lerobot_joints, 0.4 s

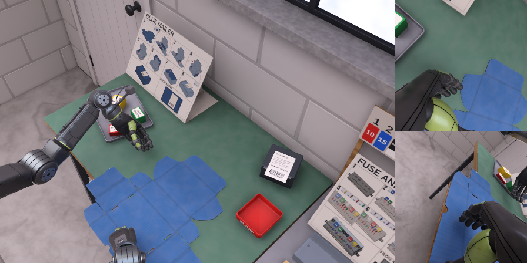R joints 26 32 -38 124 55 -80 -21, 368 -60 882, 11 0 -99, 23 97 2, 73, tips 15 3 125, 21 90 125, 4 91 125, -12 91 122, -27 93 108. L joints 56 12 2 53 41 -96 59, 637 183 954, -13 -90 -42, -59 -27 76, 77, tips 15 -1 124, 21 -93 126, 4 -93 125, -12 -93 122, -27 -92 108. Torso joints 434. Base. Camera 236 -542 2012, 43 47 -77, 74 -67 0
{"right_j1.pos": 25.9, "right_j2.pos": 31.8, "right_j3.pos": -38.2, "right_j4.pos": 124.1, "right_j5.pos": 54.8, "right_j6.pos": -80.2, "right_j7.pos": -21.4, "right_grip.pos": 76, "right_thumb_x.pos": 15.1, "right_thumb_y.pos": 2.6, "right_thumb_z.pos": 124.6, "right_index_x.pos": 21.4, "right_index_y.pos": 90.2, "right_index_z.pos": 125.1, "right_middle_x.pos": 3.9, "right_middle_y.pos": 90.9, "right_middle_z.pos": 125.3, "right_ring_x.pos": -12.4, "right_ring_y.pos": 91.1, "right_ring_z.pos": 121.6, "right_little_x.pos": -27.2, "right_little_y.pos": 92.6, "right_little_z.pos": 107.8, "left_j1.pos": 55.8, "left_j2.pos": 12.1, "left_j3.pos": 1.9, "left_j4.pos": 52.5, "left_j5.pos": 41.5, "left_j6.pos": -96.3, "left_j7.pos": 58.9, "left_grip.pos": 80, "left_thumb_x.pos": 15.1, "left_thumb_y.pos": -0.7, "left_thumb_z.pos": 124.4, "left_index_x.pos": 20.9, "left_index_y.pos": -92.9, "left_index_z.pos": 125.6, "left_middle_x.pos": 4.1, "left_middle_y.pos": -93.0, "left_middle_z.pos": 125.2, "left_ring_x.pos": -12.5, "left_ring_y.pos": -93.5, "left_ring_z.pos": 121.6, "left_little_x.pos": -27.2, "left_little_y.pos": -92.0, "left_little_z.pos": 108.2, "t1.pos": 433.9, "forward.pos": 0.0, "left.pos": 0.0, "turn_left.pos": 0.0}

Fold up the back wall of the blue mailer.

{"right_j1.pos": 20.7, "right_j2.pos": 33.0, "right_j3.pos": -40.6, "right_j4.pos": 123.9, "right_j5.pos": 48.9, "right_j6.pos": -72.2, "right_j7.pos": -27.9, "right_grip.pos": 76, "right_thumb_x.pos": 15.2, "right_thumb_y.pos": 2.5, "right_thumb_z.pos": 124.6, "right_index_x.pos": 21.4, "right_index_y.pos": 90.3, "right_index_z.pos": 125.1, "right_middle_x.pos": 3.9, "right_middle_y.pos": 91.0, "right_middle_z.pos": 125.3, "right_ring_x.pos": -12.5, "right_ring_y.pos": 91.0, "right_ring_z.pos": 121.6, "right_little_x.pos": -27.2, "right_little_y.pos": 93.4, "right_little_z.pos": 107.7, "left_j1.pos": 51.7, "left_j2.pos": 10.6, "left_j3.pos": 11.5, "left_j4.pos": 48.4, "left_j5.pos": 45.9, "left_j6.pos": -91.7, "left_j7.pos": 69.8, "left_grip.pos": 81, "left_thumb_x.pos": 15.1, "left_thumb_y.pos": -0.7, "left_thumb_z.pos": 124.4, "left_index_x.pos": 21.0, "left_index_y.pos": -93.1, "left_index_z.pos": 125.5, "left_middle_x.pos": 4.1, "left_middle_y.pos": -93.1, "left_middle_z.pos": 125.2, "left_ring_x.pos": -12.4, "left_ring_y.pos": -93.4, "left_ring_z.pos": 121.6, "left_little_x.pos": -27.7, "left_little_y.pos": -94.7, "left_little_z.pos": 107.0, "t1.pos": 433.8, "forward.pos": 0.0, "left.pos": 0.0, "turn_left.pos": 0.0}
